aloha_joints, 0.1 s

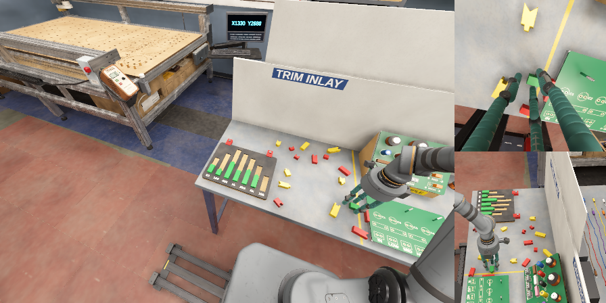R joints 67 -61 25 116 -12 45 105, 450 -181 17, 1 0 -100, 84 -55 1, 40. Torso joints 703. Base. Camera 12 196 679, 60 23 -77, 35 -94 0
[1.172, -1.063, 0.443, 2.018, -0.204, 0.782, 1.836, 0.31, 0.703, 0.000, 0.000, 0.000]

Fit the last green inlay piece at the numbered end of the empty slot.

[1.170, -1.062, 0.443, 2.017, -0.205, 0.785, 1.836, 0.19, 0.703, 0.000, 0.000, 0.000]
